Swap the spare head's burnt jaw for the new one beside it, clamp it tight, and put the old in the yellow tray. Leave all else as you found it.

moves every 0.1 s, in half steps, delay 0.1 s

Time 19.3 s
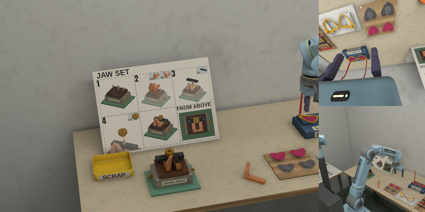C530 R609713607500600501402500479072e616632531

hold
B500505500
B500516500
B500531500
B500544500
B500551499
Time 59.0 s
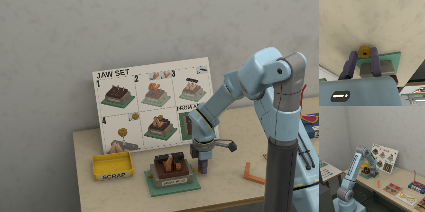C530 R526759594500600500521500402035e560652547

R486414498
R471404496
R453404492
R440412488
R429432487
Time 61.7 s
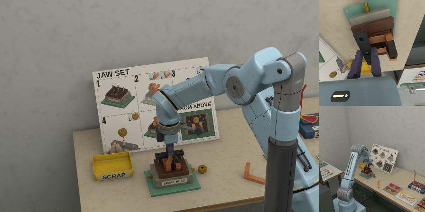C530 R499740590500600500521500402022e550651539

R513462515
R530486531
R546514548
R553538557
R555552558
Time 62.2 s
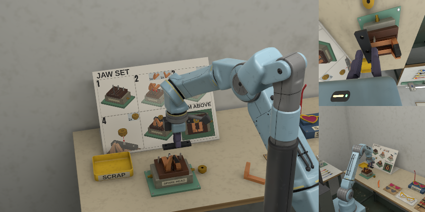C530 R506736598500600500521500402021e554649541

R555560558
R548564553
R542568543
R529562529
R514548513
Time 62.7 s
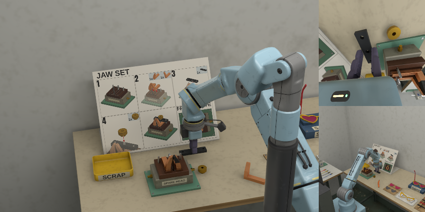C530 R519753612500600500521500402021e559659553

R503532503e490514507
hold
hold
hold
R500500500
R500504500
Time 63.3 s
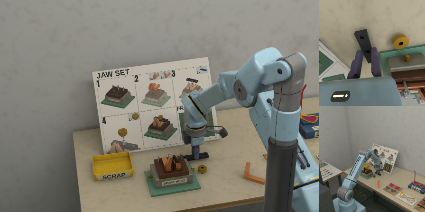C530 R520759613500600500521500402021e558662555

R500510500
R500512500
R500510500
hold
hold
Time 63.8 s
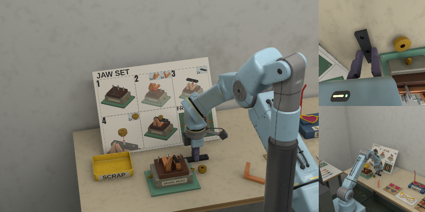C530 R520761613500600500521500402021e557663556

R500502500500500500510
R500502500500500500508
R500502500
hold
R500498500
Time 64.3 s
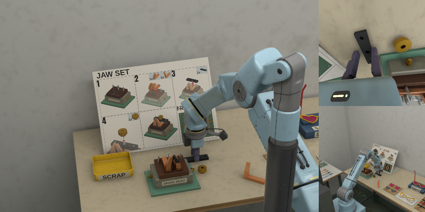C530 R520761613500600500521500402029e557664556

R500488496
R499474488
R491452476
R485432467
R481418460
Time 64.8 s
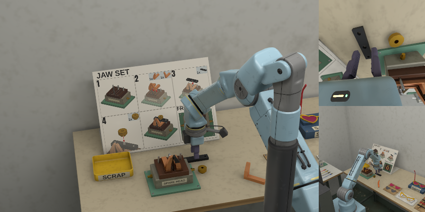C530 R520755610500600500521500402029e558659553

R479410455
R475408449
R472408445
R473412444
R470418440
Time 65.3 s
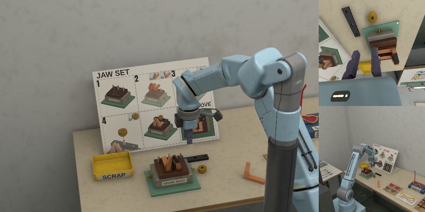C530 R513731597499600501521501402029e559646538

R470436440
R471460443
R476500452
R482538463
R488574479
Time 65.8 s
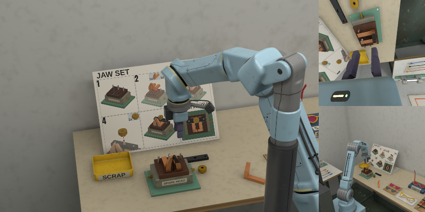C530 R506718582499600501521501402029e559638527

R495592491
R499588497
R500570500
R499546502
R499528506
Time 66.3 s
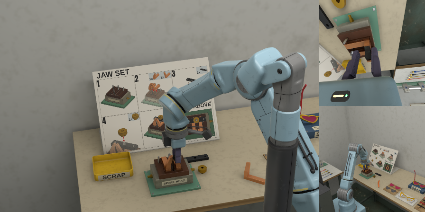C530 R504740579500600500521500402029e554644533

R500512504
R499504502
hold
R500500500
R500500500501502498471
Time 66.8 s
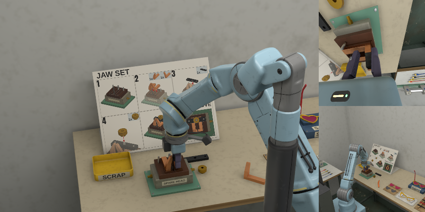C530 R504743580499600500521500402029e553645534

hold
R500500500500500500500
hold
hold
hold
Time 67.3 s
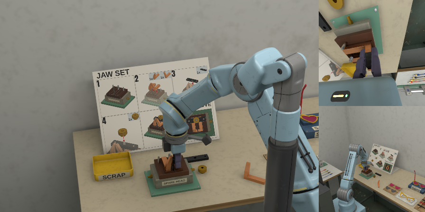C530 R504743580500600501520501402012e553645534

R500496500
R500480500
R500460500
R500432500500498500500
R497414501500496500500
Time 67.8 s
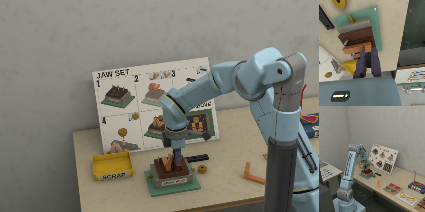C530 R504735580500600500521500402011e555642531

R489404506500488500500
R475412511500480500500
R454442523500474500500
R435476532500472500500
R422514541500466500500
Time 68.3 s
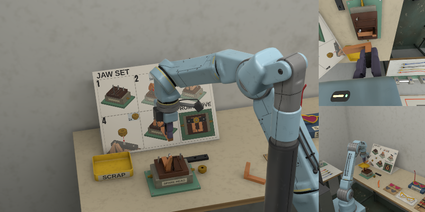C530 R497716583500600500536500407011e556641529

R419538542500462500500
R420554540500460500500
R421562539499458502500
R425568538501460503500
R430574538502464501500
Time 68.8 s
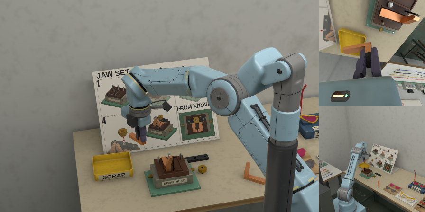C530 R475728594500600500567500426011e540660543

R436572534502468501500
R443568529500474500500
R460554521500484500500
R474540514501490503500
R488518508
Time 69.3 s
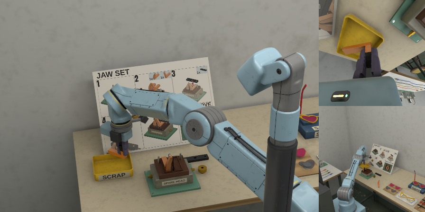C530 R460746602500600500583500445011e523690550

R495506502500498500500
hold
hold
R500514500
R500532500502500501500
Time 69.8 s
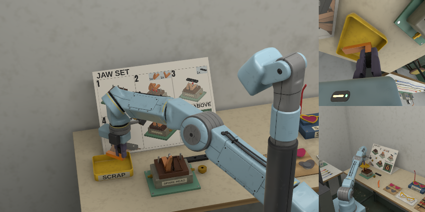C530 R459748602500600500584500445011e522692550

R500542500
R500540500
R500530500
R500516500
R500506500
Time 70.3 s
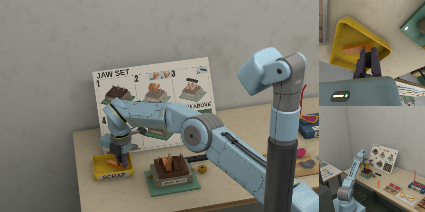C530 R459757602500600501584500445011e523694552

hold
hold
R500502500500500500513
hold
hold
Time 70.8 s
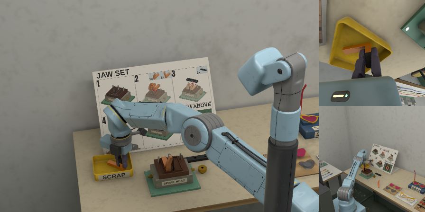C530 R459758602500600501584501445018e523694552

hold
R503492499
R505480498
R506460496500506500500
R508436497500516500500
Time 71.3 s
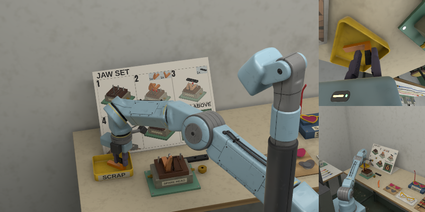C530 R460755602500600501583501445025e523692552

R521424497500532500500
R547428493500548500500
R570446492498560499500
R582472489498566499500
R586492489500570500500
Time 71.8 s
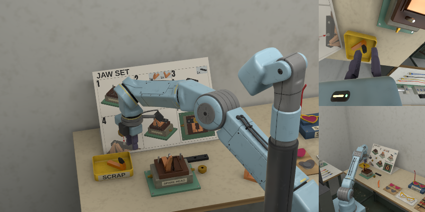C530 R472738600500600500554501416025e532675549

R594498488500578500500
R595498489500586500500
R594500488498588499500
R589500488498586499500
R588500490498588499500
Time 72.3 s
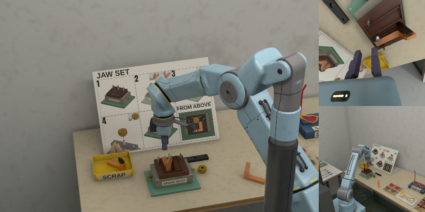C530 R500738597499600500472500404025e549653541

R586500489501586498500
R585500488501586498500e520464465
R586500489498588499500e519468469
R589500488498588499500e521472472
R594500488498586499500
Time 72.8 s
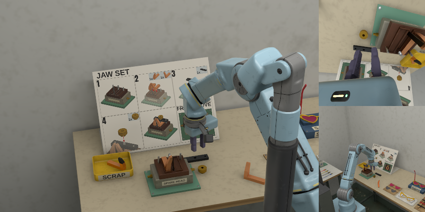C530 R524738594499600500410499457025e556643532

R596500487500586500500
R600500489501584498500
R601500487499578497500
R596504487498570499500
R579520490500556500500
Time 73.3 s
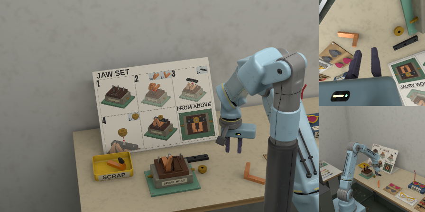C530 R551738590499600500405499531025e563637527

R556538493500542500500
R528546497498524499500
R509540500498512499500
R500522500
hold
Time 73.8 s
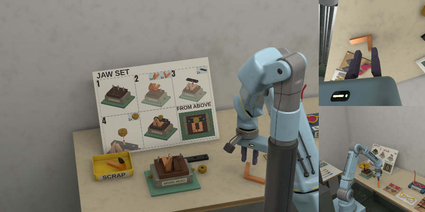C530 R559748589499600500414500552025e563639531

R500500500
hold
R499502502
R498514505
R496528509501498498500
R498538505
R500542500
